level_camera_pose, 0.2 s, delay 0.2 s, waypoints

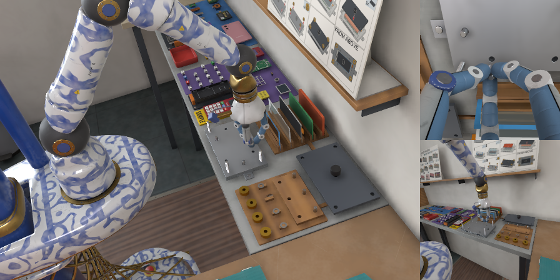R -20 788 826, 0 100 -2, 24 2 97, 3, tips 0 -8 146, 9 5 146, -8 5 146. Base. Camera 1695, -12 68 73, 99 17 0
R495697457500600498524502597003t500500500i500500500m500500500 B500500500

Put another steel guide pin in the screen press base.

R495700457500600499524501597000t500508496i489494494m510494494
